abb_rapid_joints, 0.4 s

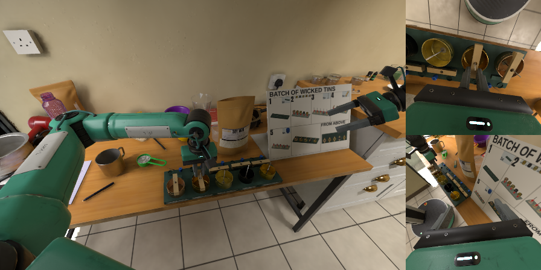R joints -61 135 54 72 164 -69 98, 697 -264 233, 3 77 -64, 100 -4 0, 100. L joints 83 43 -82 121 -93 95 -72, 474 149 63, 0 0 -100, -49 87 0, 15. Torso joints 464. Base. Head 18 38. Camera 137 26 518, 75 24 -62, 31 -95 0
T_ROB_R: MoveAbsJ [-60.9,134.6,53.6,71.9,163.8,-69.4,98.2], vmax, fine, tool0;
T_ROB_R: g_MoveTo 100.0;
T_ROB_L: MoveAbsJ [83.2,42.6,-82.2,121.2,-92.7,95.3,-72.2], vmax, fine, tool0;
T_ROB_L: g_MoveTo 14.7;
Set_torso [464.2];
Set_base [0.0,0.0,0.0];
Set_head [17.9,37.9];

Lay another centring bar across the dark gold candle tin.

T_ROB_L: MoveAbsJ [83.1,42.6,-82.3,121.3,-92.7,95.3,-72.2], vmax, fine, tool0;
T_ROB_L: g_MoveTo 28.0;
Set_head [17.8,38.0];
